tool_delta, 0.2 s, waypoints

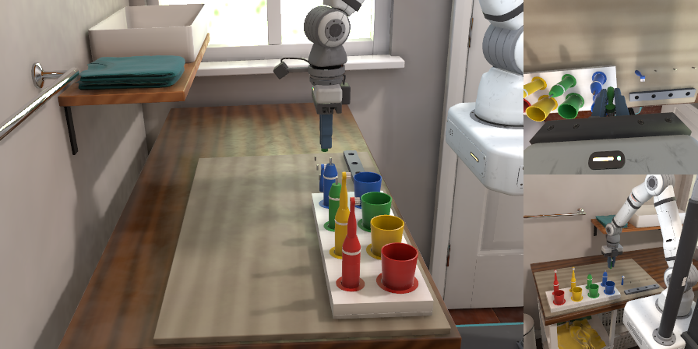R 112 406 1100, 0 100 1, -1 -1 100, 13. Base. Camera 570, -2 40 92, 100 4 0

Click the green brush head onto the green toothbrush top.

R501410469500501500487 B500500501
